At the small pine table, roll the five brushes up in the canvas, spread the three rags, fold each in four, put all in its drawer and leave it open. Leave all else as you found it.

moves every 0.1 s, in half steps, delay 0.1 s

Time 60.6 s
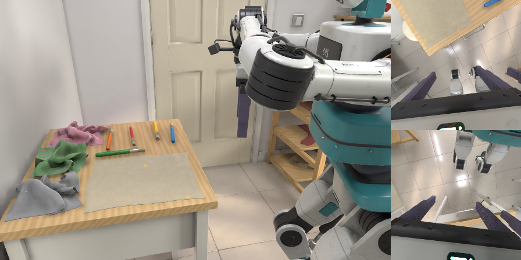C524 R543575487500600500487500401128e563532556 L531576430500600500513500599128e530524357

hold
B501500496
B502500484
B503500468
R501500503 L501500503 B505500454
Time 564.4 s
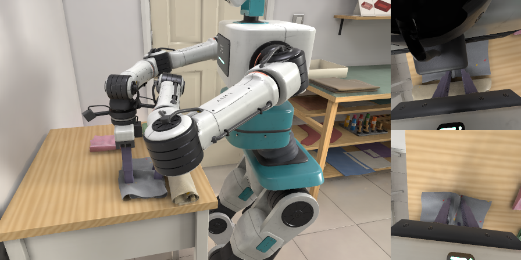C524 R451614422499600500478500597032e466547496 L471613426482598496478500598032e489551354

hold
R500504500500500500496 L500504500500500500495
hold
hold
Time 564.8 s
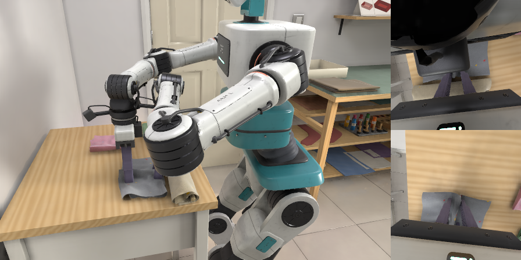C524 R451614422498600500478500597028e466547496 L471613426483598497478500598028e489551354

hold
R500504500501500498495 L500504500500500500495
hold
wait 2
R500504500500500500495 L501504498500500500495
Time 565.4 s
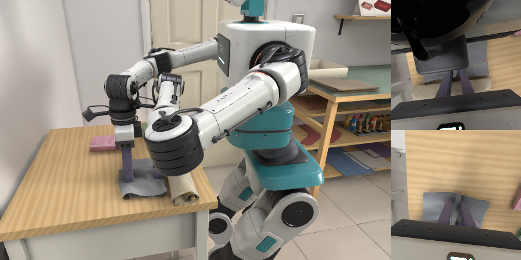C524 R451614422499600500478500598023e466547496 L471613426483598496478500598023e489551354

hold
hold
hold
R499504502500500500495 L500504500498500499495
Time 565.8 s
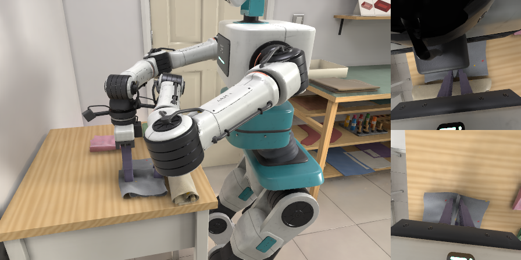C524 R451614422499600500478500598018e466547496 L471613426482598497478499598018e490551354

hold
hold
hold
R500504500500500500496 L501504498501500498496
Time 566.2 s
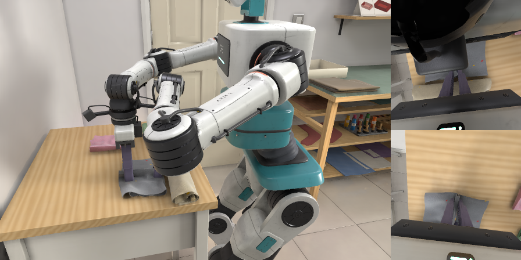C524 R451614422499600500478500597013e466547496 L471613426483598496478500598014e489551354

hold
hold
hold
R499504502501500498497 L501504498500500500497
hold
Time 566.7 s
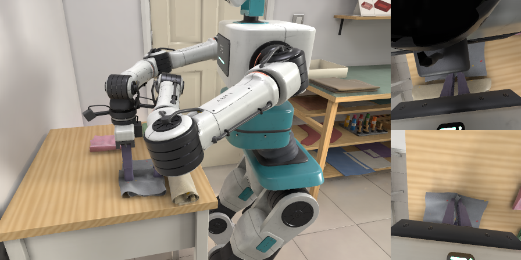C524 R451614422499600499478500598010e466547496 L471613426483598497478500598010e489551354

R498504499500500500500
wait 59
R497498501 L500498500
R497488501 L500490500498500499500e493488503
R498476499 L500478500
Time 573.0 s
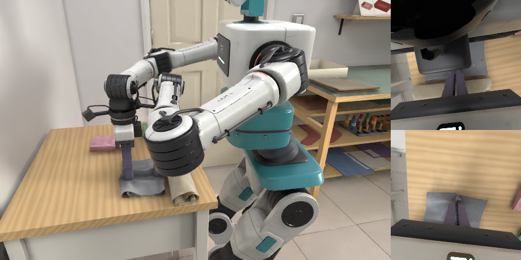C524 R451613422499600500478500597005e466546496 L471613426483598497478500598005e490551354

R498468499497500501500 L500468500
R498464499 L499464502498500499500
R497464501498500499500 L497466501
R496466500497500498500 L498466499497500498500
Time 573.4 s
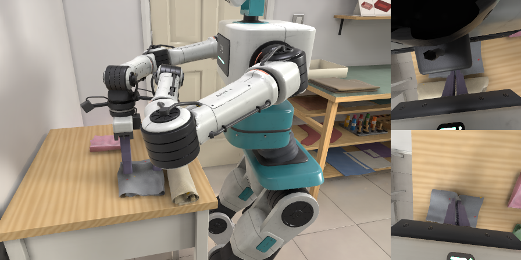C524 R451608422499600499478501597005e465543497 L471608426483598496478500598005e488547354

R497466498 L498468499
R497466498497500501500 L497468498496498500500e488464504
R498466496496500500500 L498468496496498500500e488450509
R496468495494500499500 L499466495494500499500e491448504
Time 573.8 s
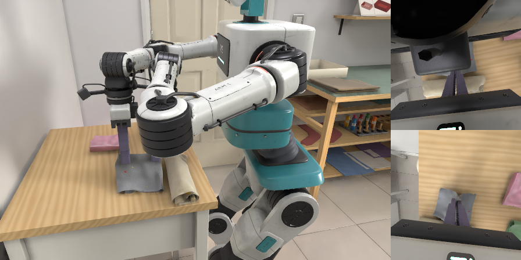C524 R450599422500600496478504597005e465540497 L470600426484598493478503597005e485542356

R497468493494500499500 L497468493494500499500e491448506
R497472493494500499500 L497472493492498498500e492454509
R496474491492500498500 L499474490490498497500e493458512
R499478483486500496500 L500476481486498496500e493456515
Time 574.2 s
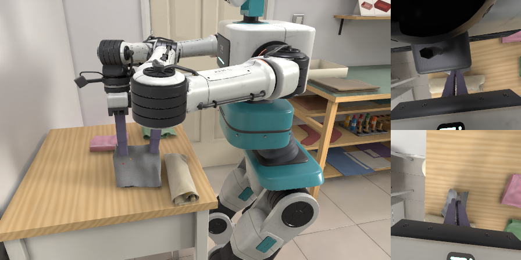C524 R449593420501600492478508597005e464537499 L469593424484598488477508597005e484531357

R502480473479500496500 L502480473480496495500e491454518
R504482463473500495500 L505484465475494494500e492450525
R505486456469500493500 L506484459471494494500e492452525
R504490463474500493500 L507488462475496494500e495460523
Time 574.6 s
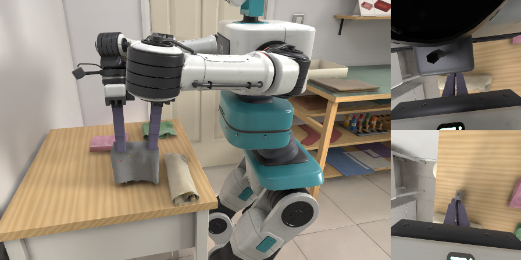C524 R449588416503598480478521595005e463539502 L469588420488596476475520595005e482521361

R502492473481500496500 L503492472481498496500e497472517
R502496485 L502496485490498497500e498486511
R500498496497500501500
hold
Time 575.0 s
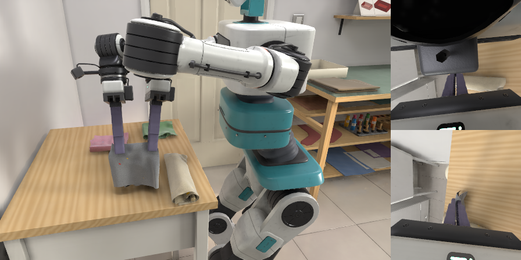C524 R451586409507593464479537591005e463542504 L470586412492591460474537589005e481514365

hold
hold
hold
hold
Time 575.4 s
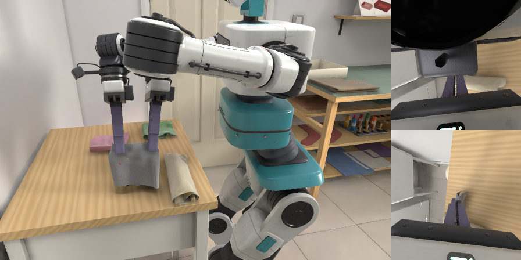C524 R451586409507593463479537590005e463542504 L470586413492591460474537589005e481514365

R500500500
hold
hold
hold
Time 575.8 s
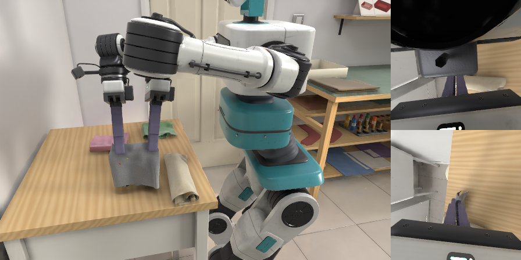C524 R451586409507593463479537590005e463542504 L470586413492591460474537589005e481514365

hold
hold
hold
R500514500497500498500 L500512500497500501500e497492510
R500526500494500499500 L501526498496500500500e495484520
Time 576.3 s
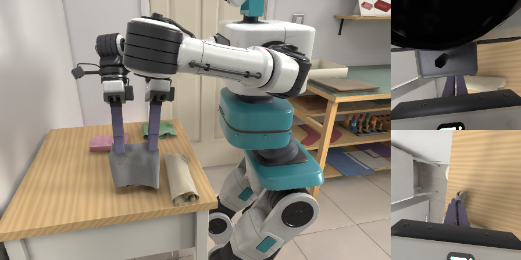C524 R451586408507593463479538590005e463542504 L470586412492591460474537589005e481514365

R500534500494500499500 L500534500494498499500e492482525
R501534498494500499500 L500534500492498498500e489486530
R497526505494500499500 L499524506e490494529
R496514514496500500500 L498514515496500500500
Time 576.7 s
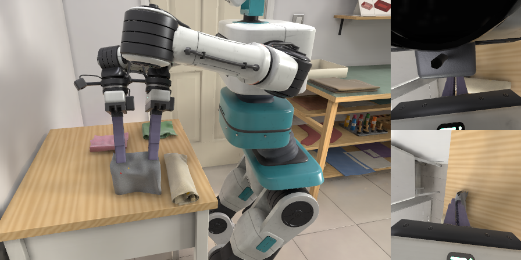C524 R451593408509591459480542588005e463547507 L470593412494589455473542587005e479511370

R494506525496500500500 L496508526
R492506533496500500500 L494506534498498499500
R491506539 L492504540498498499500
R490504543498500499500 L491504541498500499500
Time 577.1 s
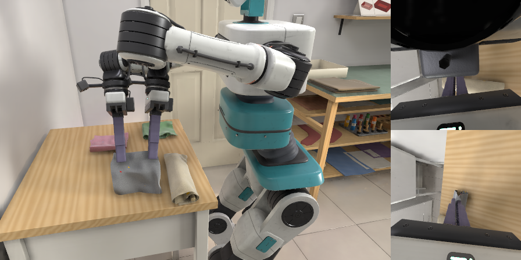C524 R449595414509589456480545587005e463551514 L469595418495588453473544585005e476512378

R490506543497500498500 L491506541497500498500
R491508539497500498500 L492510540496500500500
R493512535496500500500 L493514535496500500500
R493516531494500499500 L494516529496500500500
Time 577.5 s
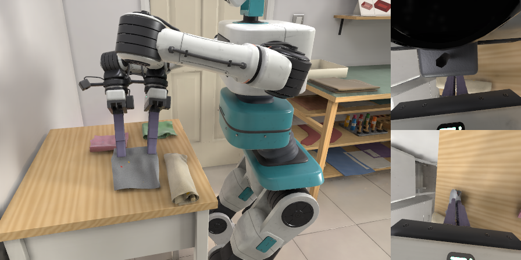C524 R447597423509588454480547586005e463554523 L467597428495587450473547584005e473514389

R492522528492500498500 L494520529494498499500e494500552
R493524526492500498500 L494524529494498499500e497492559
R495526527494500499500 L495524527494498499500e497504555
R493524526494500499500 L494524525494500499500e497516547
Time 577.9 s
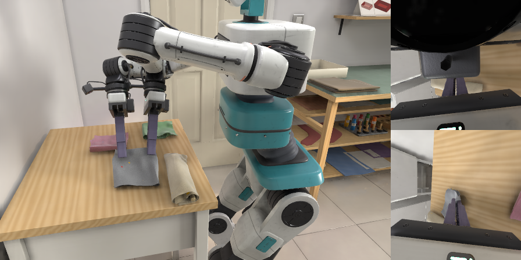C524 R446601430511585449481552583005e465558532 L466601434497584446472551581005e471515400

R492522525491500499500 L494524525492500498500
R494520525491500499500 L494522525492498498500
R495520523492500498500 L494520525494498499500
R494518522492500498500 L495518523494500499500
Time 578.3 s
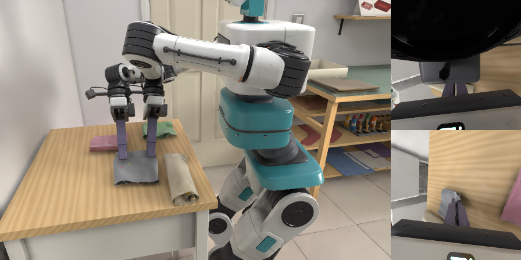C524 R444606435511582444482558580005e468563540 L464607439499581441472557578004e470519411

R495516520494500499500 L498516520494500499500
R497514517494500499500 L497514517494498499500
R496512514494500499500 L498510515496498500500
R497508512494500499500 L497508512496500500500
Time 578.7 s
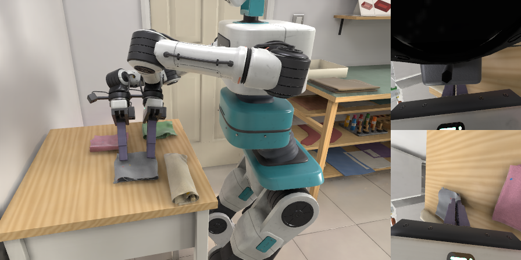C524 R444610439513579439483562577005e471566545 L463610444501577437472561574004e471524418

R497506510496500500500 L498506508496500500500
R499504506 L499504506496500500500
R498502503498500499500
hold
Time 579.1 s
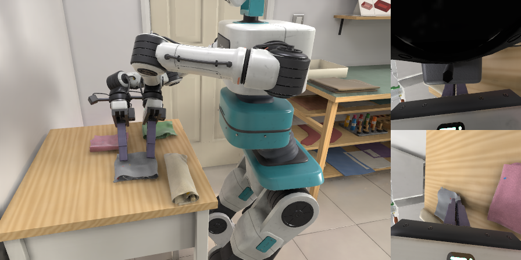C524 R443611441513577437483564575005e473568547 L463611445501575434472563572005e472527423

R500500500
hold
R500500500500500500505 L502500501500500500505
R500498500
R500498500500500500515 L500498500500500500515
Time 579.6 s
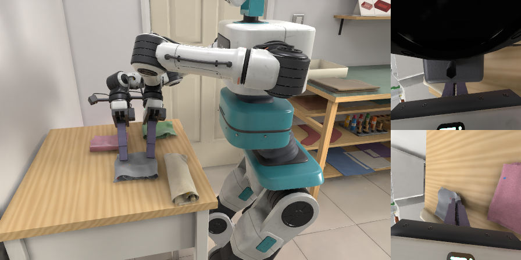C524 R443611441514576437483565574005e473568548 L463611445501575434473563572005e472527423

R499496502 L499496502
R498494503 L497496505
R498490511 L497492510
R497488517 L497488517502500501503
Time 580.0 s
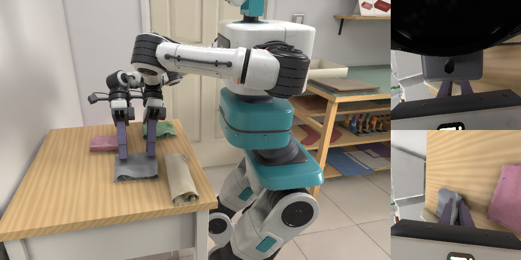C524 R443610442514576437483565574020e473568548 L463610446501575434473563572020e472526423

R495484523503500502500 L495482523504500500500
R495478523508500502503 L494476525509500501500
R494474525512500503500 L493472526512502503500
R493472526517500503504 L494472525514504504500
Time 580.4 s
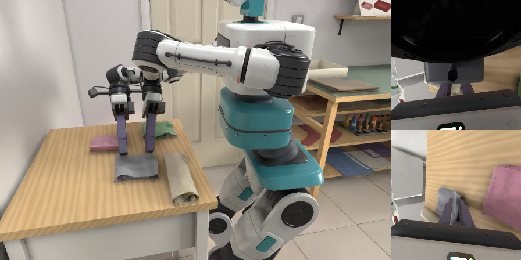C524 R442607446513578438482563576020e473565551 L462607450500577436472562574023e472524425

R496476521515500502500 L495478520512502503500
R498484515511500502500 L498484515511502502505
R499492509
L499496502
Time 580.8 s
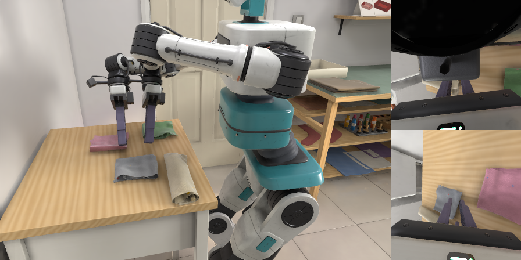C524 R441601451511584447481554582024e470559551 L461601455497583445473553581023e472520422

hold
L500500500500500500497
hold
hold
R497498512 L497498501502500501500
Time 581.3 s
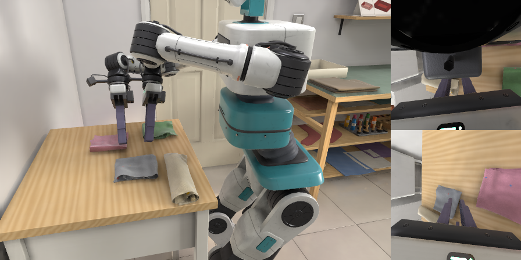C524 R441601451511585448481553582024e470559551 L461601455497584445473552581028e472520422

R493492526498500499504 L495496504506500501503
R490484548 L490492508512502500503e499484483
R488480565498498499503 L487490511515502502505
R486476581497498498500 L483486513520502502500
